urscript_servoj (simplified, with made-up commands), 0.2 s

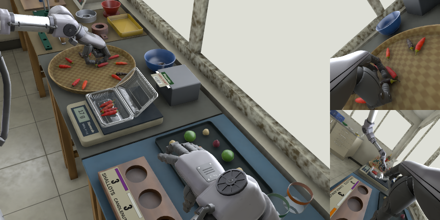R joints -5 25 117 92 -87 -67, 351 -157 887, 0 50 -86, 0 86 50, 96, tips 15 -12 123, 26 105 124, 5 106 125, -16 106 122, -40 102 103. L joints -13 44 87 46 -37 -3, 408 544 745, 1 0 -100, -100 -1 -1, 4, tips 16 -33 108, 22 -60 110, 5 -44 74, -11 -40 66, -27 -37 59. Torso joints 468. Base. Camera 108 -492 1432, 39 65 -65, 88 -47 6
right: servoj([-0.0794, 0.4418, 2.0406, 1.5970, -1.5239, -1.1745])
right: rq_move(0)
right: set_thumb([0.015, -0.012, 0.123])
right: set_index([0.026, 0.105, 0.124])
right: set_middle([0.005, 0.106, 0.125])
right: set_ring([-0.016, 0.106, 0.122])
right: set_little([-0.040, 0.102, 0.103])
left: servoj([-0.2294, 0.7708, 1.5183, 0.8056, -0.6534, -0.0459])
left: rq_move(244)
left: set_thumb([0.016, -0.033, 0.108])
left: set_index([0.022, -0.060, 0.110])
left: set_middle([0.005, -0.044, 0.074])
left: set_ring([-0.011, -0.040, 0.066])
left: set_little([-0.027, -0.037, 0.059])
set_torso([0.468])
set_base([0.000, 0.000, 0.0000])

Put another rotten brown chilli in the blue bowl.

right: servoj([-0.0786, 0.4421, 2.0396, 1.5977, -1.5241, -1.1748])
left: servoj([-0.2209, 0.7612, 1.5069, 0.8030, -0.6521, -0.0568])
left: rq_move(254)
left: set_thumb([0.016, -0.035, 0.109])
left: set_index([0.022, -0.055, 0.110])
left: set_ring([-0.011, -0.040, 0.065])
set_base([0.000, 0.000, 0.0001])
